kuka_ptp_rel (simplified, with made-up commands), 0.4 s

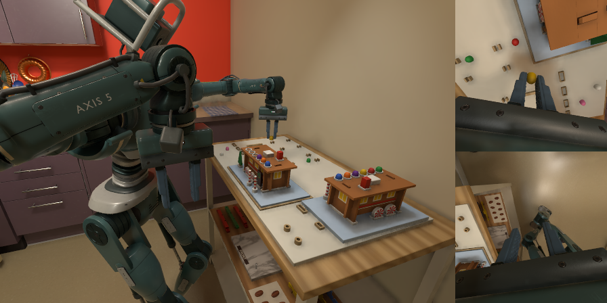R joints 101 77 -77 131 108 -106 -74, 310 -301 223, 0 0 -100, -76 -65 0, 40. L joints 84 71 -78 113 -90 97 -43, 406 332 139, 1 1 -100, -100 -8 -1, 16. Torso joints 424. Base. Camera 483 -604 446, -26 89 -38, 96 28 0

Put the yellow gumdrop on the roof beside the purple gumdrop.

L: PTP_REL {A1 2.69, A2 -11.20, A3 1.75, A4 6.33, A5 3.41, A6 3.67, A7 17.88}
L: GRIP(12.5)
